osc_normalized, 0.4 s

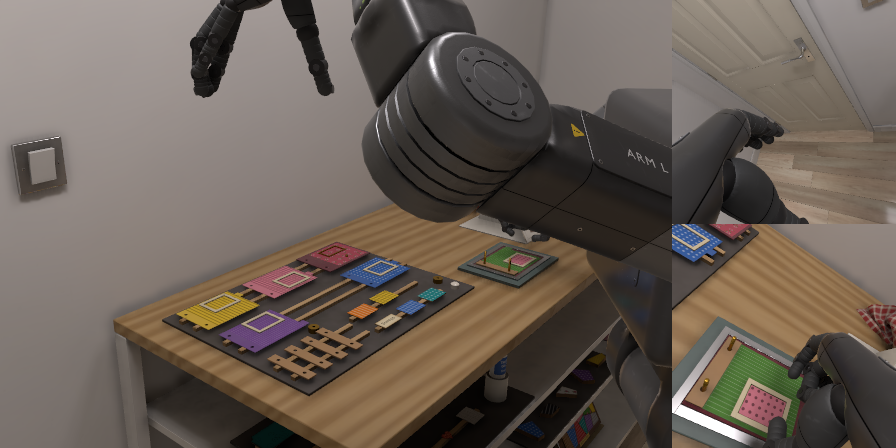R 45 -707 63, 6 13 -99, 80 -60 -3, 26, tips 16 18 106, 16 76 107, 6 44 74, -10 40 66, -21 40 58. L 465 82 531, 0 0 -100, -100 0 0, 96, tips 15 12 123, 21 -106 124, 4 -106 125, -13 -107 122, -28 -104 102. Base. Camera 331 787 646, 8 -93 -35, -100 -9 0

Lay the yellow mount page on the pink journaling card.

[-0.001, 0.002, 0.005, 0.000, 0.000, 0.000, 0.35, 0.007, -0.031, 0.053, 0.003, 0.050, 0.066, -0.003, 0.008, 0.082, 0.000, 0.000, 0.000, 0.002, -0.006, 0.009, 0.000, 0.000, 0.000, 0.000, 0.000, 0.000, -1.00, 0.000, 0.000, 0.000, 0.000, 0.000, 0.000, 0.000, 0.000, 0.000, 0.000, 0.000, 0.000, 0.000, 0.000, 0.000, 0.000, 0.000, 0.000]
